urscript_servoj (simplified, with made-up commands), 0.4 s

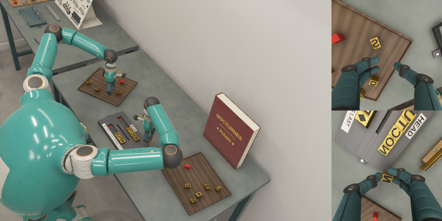R joints 109 63 -75 113 97 -87 37, 455 -133 66, 1 -1 -100, 79 61 0, 15, tips 0 -18 144, 12 10 144, -12 18 147. L joints 121 81 -99 111 -76 75 -77, 472 264 57, -1 -1 -100, -63 -78 1, 31, tips 0 25 145, 12 -24 146, -12 -23 146. Torso joints 412. Base. Camera -229 -929 1336, 49 51 -71, 79 -59 12
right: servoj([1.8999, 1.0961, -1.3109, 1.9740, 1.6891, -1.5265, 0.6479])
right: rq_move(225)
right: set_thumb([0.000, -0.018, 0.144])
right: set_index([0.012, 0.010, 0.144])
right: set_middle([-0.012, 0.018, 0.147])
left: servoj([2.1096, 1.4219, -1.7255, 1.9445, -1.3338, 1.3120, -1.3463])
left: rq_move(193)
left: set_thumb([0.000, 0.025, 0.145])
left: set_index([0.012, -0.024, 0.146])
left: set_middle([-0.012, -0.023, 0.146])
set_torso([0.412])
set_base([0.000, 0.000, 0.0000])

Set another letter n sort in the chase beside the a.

right: servoj([1.9803, 0.8273, -1.3148, 2.0672, 1.6906, -1.5254, 1.2500])
right: rq_move(255)
right: set_thumb([0.000, -0.013, 0.142])
right: set_middle([-0.012, 0.009, 0.144])
left: servoj([2.0168, 1.4908, -1.7293, 1.6028, -1.3061, 1.3432, -1.5063])
left: set_thumb([0.000, 0.024, 0.145])
left: set_index([0.012, -0.024, 0.147])
left: set_middle([-0.012, -0.022, 0.146])
set_torso([0.413])
